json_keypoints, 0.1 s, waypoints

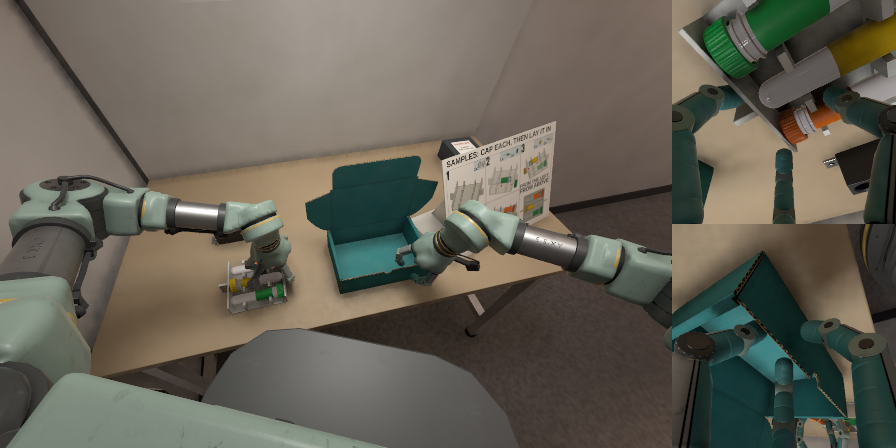R 490 -107 73, 19 25 -95, -80 60 0, 35, tips 0 -25 147, 22 13 147, -22 13 147. L 443 244 37, 16 7 -98, -42 91 0, 76, tips 0 45 146, 40 -23 147, -40 -23 146. Base. Camera 102 15 665, 63 12 -77, 19 -98 0
{"right": {"points": [467.8, -136.6, 186.9, 512.1, -123.0, 72.9, 468.3, -90.2, 72.9], "thumb": [0.0, -25.4, 146.9], "index": [21.7, 12.5, 146.9], "middle": [-22.1, 12.9, 147.0]}, "left": {"points": [424.2, 235.5, 155.6, 422.8, 287.7, 37.4, 463.2, 201.0, 37.3], "thumb": [0.0, 45.5, 146.2], "index": [39.7, -23.2, 146.8], "middle": [-39.8, -22.8, 146.5]}, "base": [0.0, 0.0, 0.000]}

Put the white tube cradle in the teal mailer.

{"right": {"points": [468.8, -135.4, 180.4, 513.0, -121.8, 66.4, 469.7, -89.2, 66.4], "index": [21.6, 12.3, 146.8], "middle": [-22.2, 13.0, 146.9]}, "left": {"points": [423.3, 235.3, 148.6, 422.0, 287.3, 30.4, 462.6, 201.2, 30.4], "thumb": [0.0, 45.7, 146.3], "index": [40.0, -23.4, 146.8], "middle": [-40.1, -23.0, 146.5]}, "base": [-0.4, 0.3, -0.001]}
